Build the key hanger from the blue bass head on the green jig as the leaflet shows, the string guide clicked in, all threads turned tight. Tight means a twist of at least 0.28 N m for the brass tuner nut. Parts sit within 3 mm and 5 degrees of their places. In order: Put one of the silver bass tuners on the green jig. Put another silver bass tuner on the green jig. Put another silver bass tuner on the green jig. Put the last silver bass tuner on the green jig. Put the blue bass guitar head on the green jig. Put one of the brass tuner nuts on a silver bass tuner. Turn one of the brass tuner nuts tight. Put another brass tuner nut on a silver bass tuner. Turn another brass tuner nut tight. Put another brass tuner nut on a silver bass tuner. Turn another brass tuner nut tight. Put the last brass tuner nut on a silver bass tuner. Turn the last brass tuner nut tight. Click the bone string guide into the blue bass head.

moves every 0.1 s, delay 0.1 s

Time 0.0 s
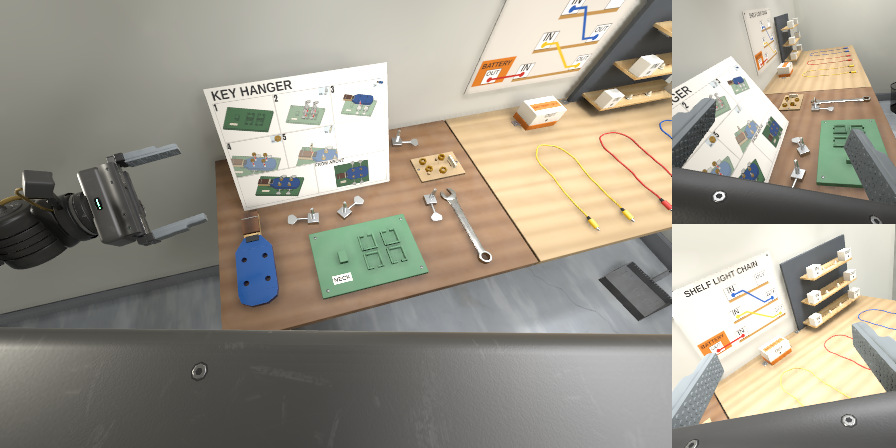C560 R652557312535514593593505464110e643543184 L443586318588507546540539417110e352595230

hold
R500498500 L500498500
R500492500e500492500 L500492500e500492500
R500485500e500485500 L500485500e500484500
R500478500e500478500 L500478500e500478500
R500473500e500473500 L500473500e499476501
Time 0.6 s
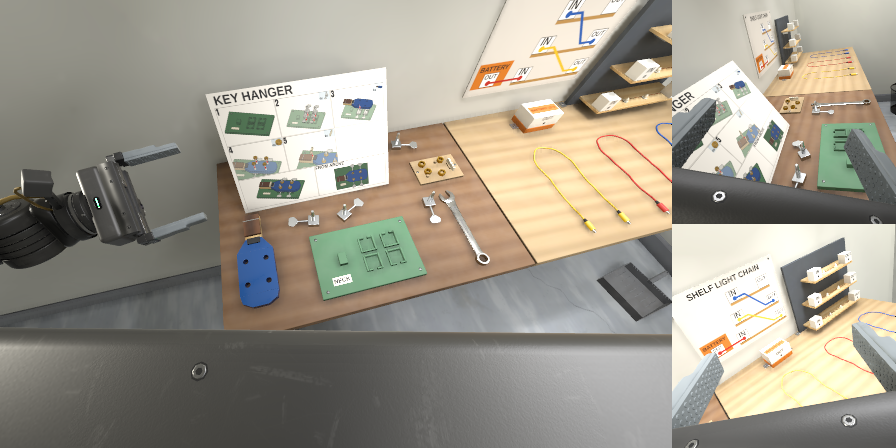C560 R652557312535514593593505464110e643544184 L443586318588507546540539417110e352595230

R500471500e499471500 L500471500e498474501
R500476500e500475500 L500476500e499476500
R500477500e500477500 L500477500e500477500
R500478500e500478500 L500478500e501478499
R500477500e500477500 L500477500e500478500
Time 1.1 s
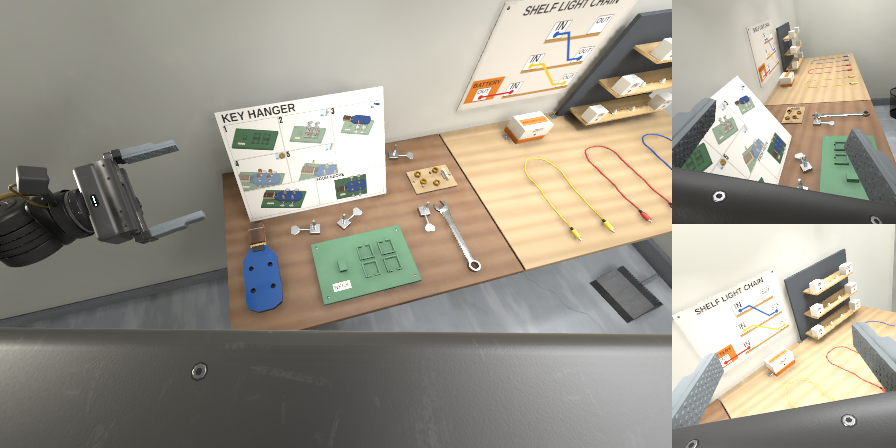C560 R652556312535514593593505464110e643541184 L443585318588507546540539417110e352594231

R500478500e500478500 L500479500e500479500
R500479500e500479500 L500479500e500479500
R500481500e500481500 L500481500e501480499
R500484500e501485500 L500484500e502481498
R500491500 L500491500e502488498
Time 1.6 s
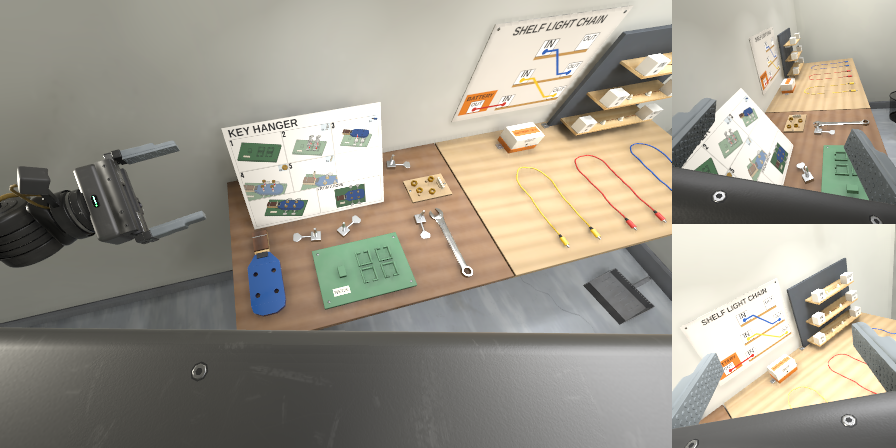C560 R652556312535514593593505464110e643543184 L443585318588507546540539417110e352595231

hold
hold
hold
hold
hold
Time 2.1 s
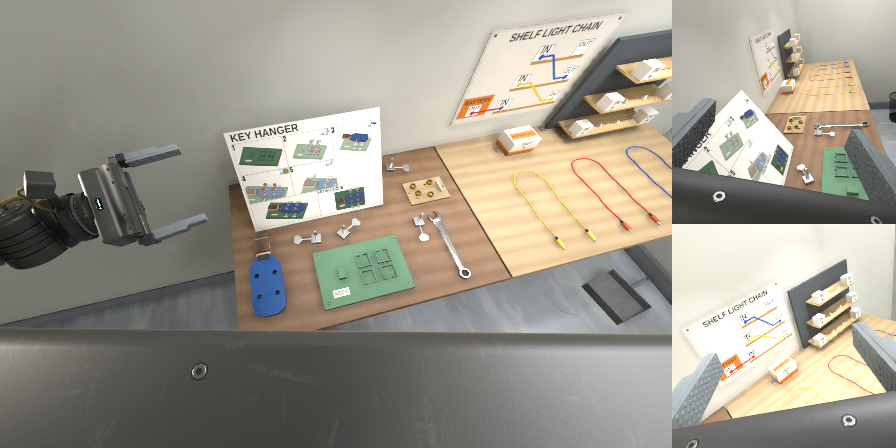C560 R652558312535514593593505464110e644544184 L443587318588507546540539417110e352595230

R487516507496495501460 L488511499
R475531514491491503460e511490519 L476522499
R473533516491491503460e512467524 L475524500
R479526513493493502460e509466525 L481518501
R481523511493493501460e508481522 L484516501
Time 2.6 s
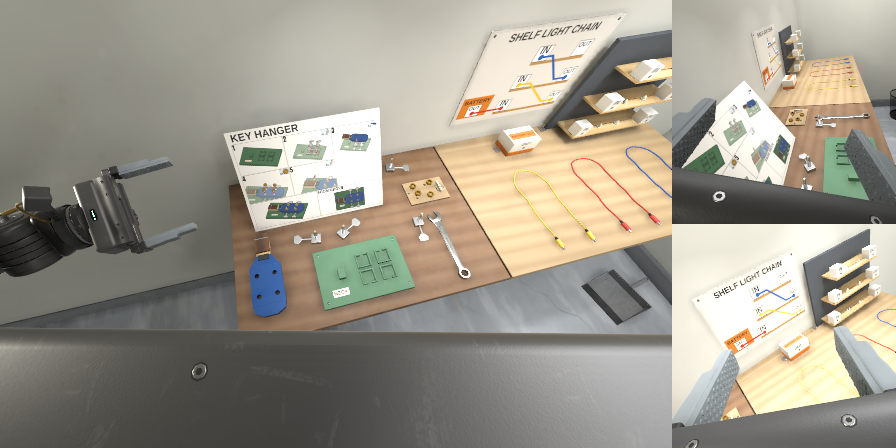C560 R644568317525524594596505473074e647538191 L435594318588507546540539417110e353595225

R482521510494493501500e509495518 L485514501
R477529511492492501500e512497527 L491509499
R469539514489490501500 L497504499
R464544518487488501500
R463545520487487501500
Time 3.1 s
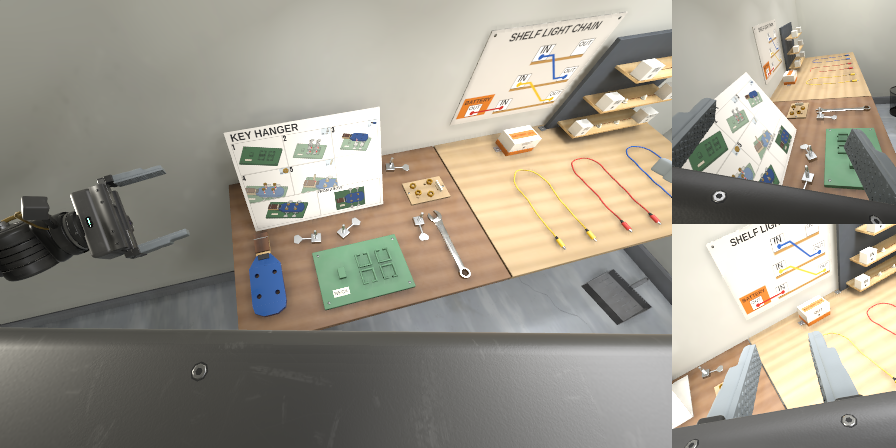C560 R631584324510539592599503488042e653533205 L430599318588507546540539417110e354595222

R464545520487487500500
R464544518487488500500
R464544517487488499500
R465544516487488499500
R465544517487488498500
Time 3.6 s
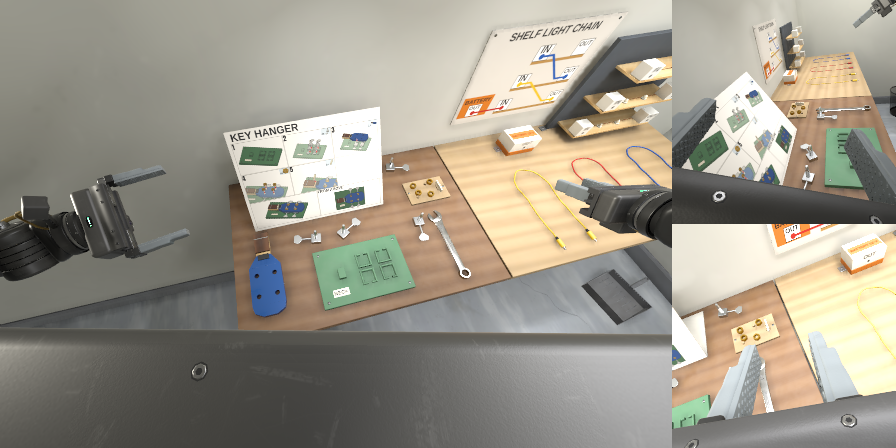C560 R612607333491559580600502509042e660543230 L430599318588507546540539417110e354595222

R464545517487488497500
R465544517487489497500
R466544517487489496500
R466543517488490496500e483531557
R466543517488491495500
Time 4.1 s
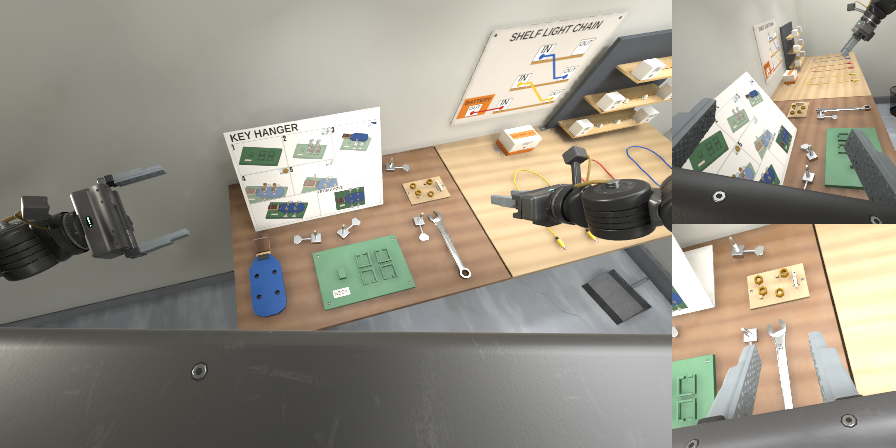C560 R594630342480576562596502529042e658561258 L430599318588507546540539417110e354595222

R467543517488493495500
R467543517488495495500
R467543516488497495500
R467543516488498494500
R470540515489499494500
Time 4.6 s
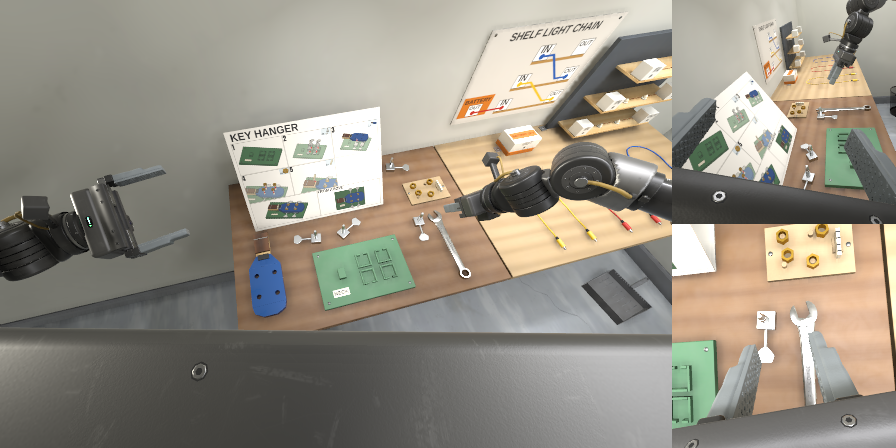C560 R577653351481589542592501539042e643576286 L430599318588507546540539417110e354595222

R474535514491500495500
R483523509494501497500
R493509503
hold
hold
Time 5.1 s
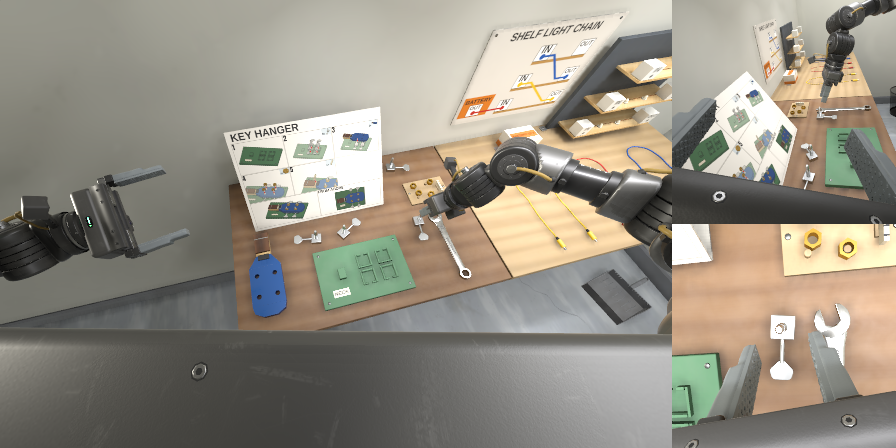C560 R568665355487594532592500538042e628585301 L430599318588507546540539417110e354595222

hold
hold
hold
R489500511500501500500
R478500522501503500500
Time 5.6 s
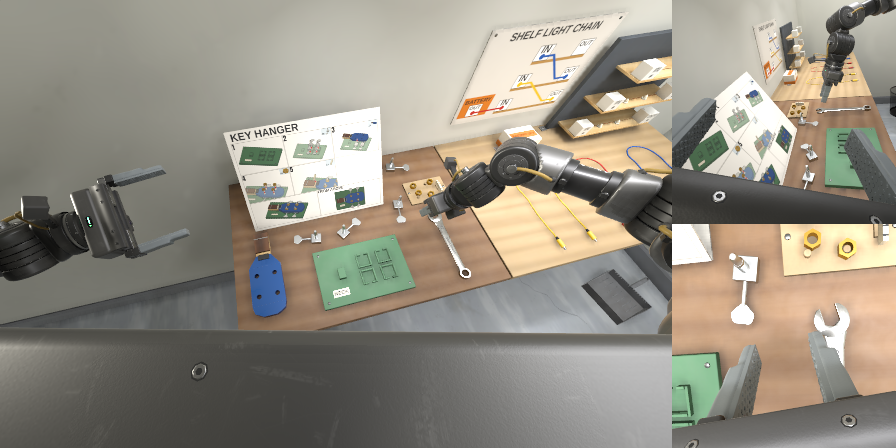C560 R568665356487594532592500538042e628585301 L430599318588507546540539417110e354595222

R471500529501504500500
R473501527501504500500
R483500517
R494499506
hold
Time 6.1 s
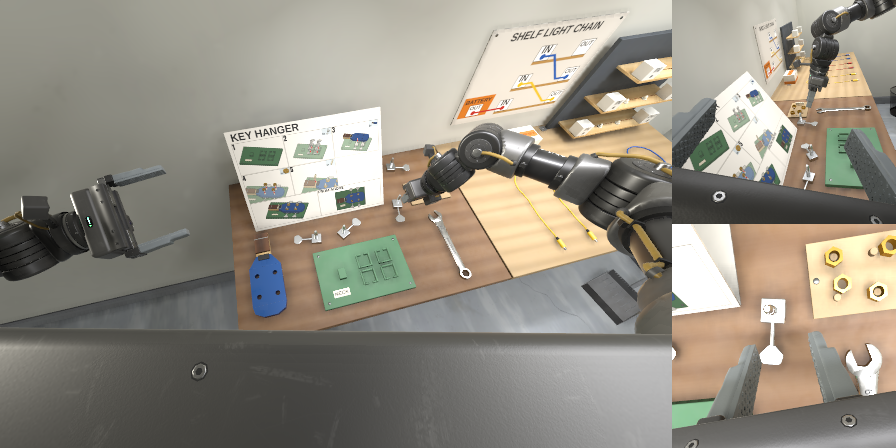C560 R556665367488594533594500534042e616586310 L430599318588507546540539417110e354595221

hold
hold
R497502504500494500500
R495503506500489500500
R495504508501485501500
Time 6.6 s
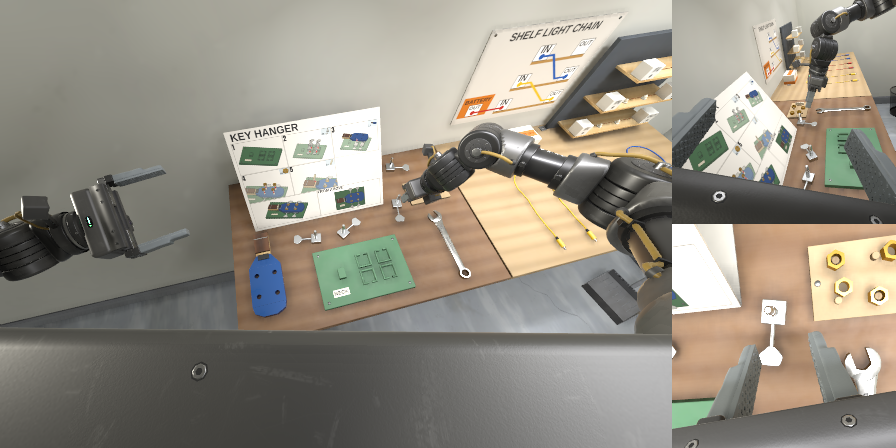C560 R556666368487593533592500538042e615586311 L430599318588507546540539417110e354595222

R495505508501483501500
R495505508500482500500
R494505508500483500500
R494505508500483501500
R493508508501484501500
